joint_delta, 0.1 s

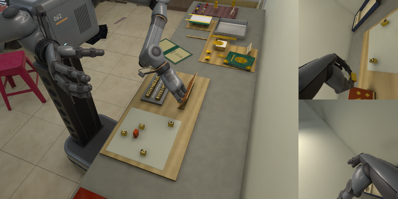R joints -38 95 63 140 -143 59 -21, 514 -279 522, 89 43 -12, 44 -90 4, 96, tips 17 -13 122, 29 106 123, 6 107 125, -18 107 121. L joints 55 54 -84 113 8 -60 59, 581 82 125, 33 28 -90, -82 56 -13, 8, tips 16 -30 124, 25 -65 125, 6 -43 69, -13 -41 61. Torso joints 713. Camera 864 -556 849, -39 56 -73, 85 53 -5

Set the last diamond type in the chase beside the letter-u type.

R499500499501498500502500 L474529507571487389557492t501495499i500505499m500500501r500500500
